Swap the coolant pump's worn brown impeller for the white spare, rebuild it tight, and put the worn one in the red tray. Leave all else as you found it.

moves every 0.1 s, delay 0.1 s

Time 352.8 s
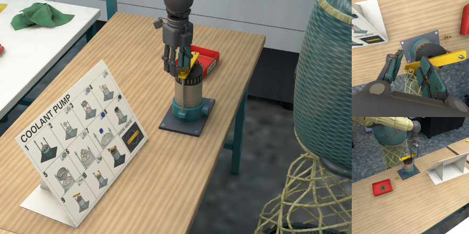C538 R505722608499600500576500565044e557615704

R509502498
R504502503
hold
R500500499
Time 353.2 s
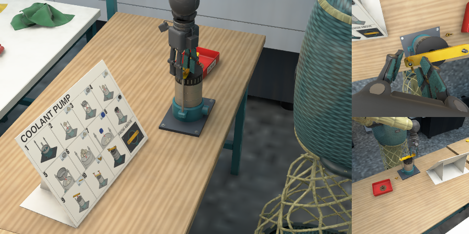C538 R507722608500600500575500566044e558615705

R500500499500500500460
R500500500500500500460
R500500500500500500461
hold
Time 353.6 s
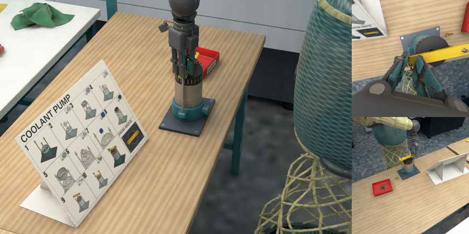C538 R507723607500600500575500566013e558615705

hold
hold
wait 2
R500500499500518500500
R500500499500537501500e503486491
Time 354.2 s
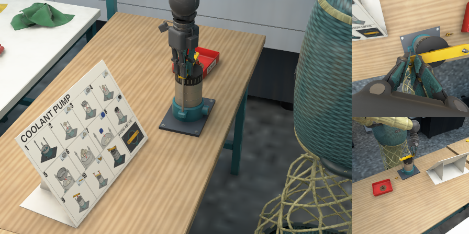C538 R507723607500600500582500558013e558614704

R500500499500543501500
R500500499500543500500e503482488
R500499499500539500500
R500499499500535501500e503485489
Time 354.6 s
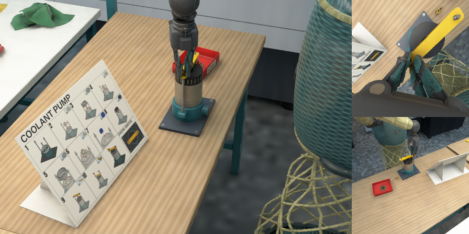C538 R507723607500600500600500500013e559606699

R500499499500533501500
R500499499500533501500
R500499499500534501500e504484486
R500499499500532500500
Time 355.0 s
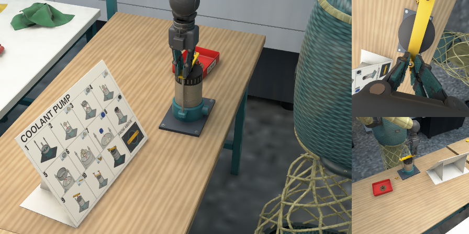C538 R507723607500600500588500453013e560600694

R500499499500521500500
hold
hold
R500499499500503500530
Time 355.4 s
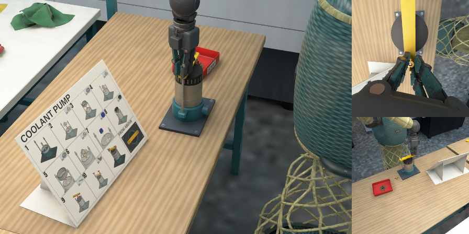C538 R507723607500600500580500440013e561598692

hold
hold
hold
R500498500
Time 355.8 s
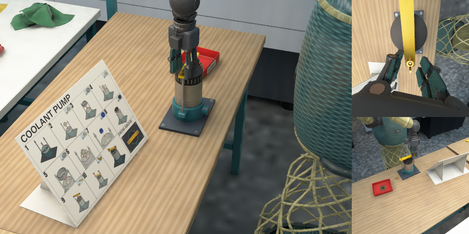C538 R507722607500600500579500438043e561597691

R500489500
R501479502e512495507
R503476510500499500500e518496514
R505481521500498500500e523499521
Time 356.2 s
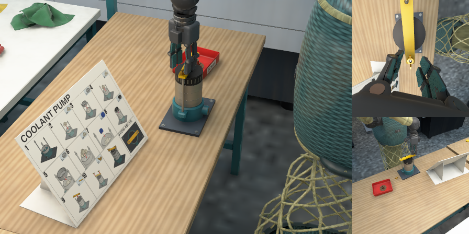C538 R508715609500600500579500438043e566596694

R508489534500496500500e528505530
R510496544500495500500e532510536
R511500548500495499500e534513538
R512501549500495499500e535515537
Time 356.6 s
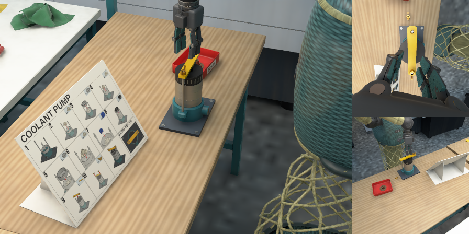C538 R512712627500600499583500444043e580599709

R511500549501495500500e537515535
R511501549501495500500e537517533
R512508548501494500500e535520531
R511517544501493499500e528522527
